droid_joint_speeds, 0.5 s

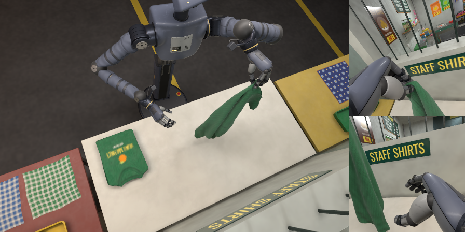R joints -4 52 -23 126 -157 14 -110, 468 -131 381, 32 79 -52, 90 -8 42, 74, tips 15 2 124, 21 91 125, 4 91 125, -13 91 121, -28 93 108. L joints 125 29 -73 93 57 -108 82, 563 152 840, 48 0 -88, -76 -49 -42, 0, tips 15 -35 125, 22 -50 126, 2 -49 126, -13 -47 122, -27 -49 109. Torso joints 931. Base. Camera 865 -364 1584, -31 19 -93, 27 96 11

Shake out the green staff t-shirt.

[0.00, 0.00, 0.00, 0.00, 0.00, 0.00, 0.00, 0.23, 0.000, 0.000, 0.000, 0.000, 0.000, 0.000, 0.000, 0.000, 0.000, 0.000, 0.000, 0.000, 0.000, 0.000, 0.000, 0.31, -0.36, -0.48, -0.44, 0.13, -0.14, 0.32, 1.00, 0.000, 0.000, 0.000, 0.000, 0.000, 0.000, 0.000, 0.000, 0.000, 0.000, 0.000, 0.000, 0.000, 0.000, 0.000, 0.002, 0.000, 0.000, 0.000]
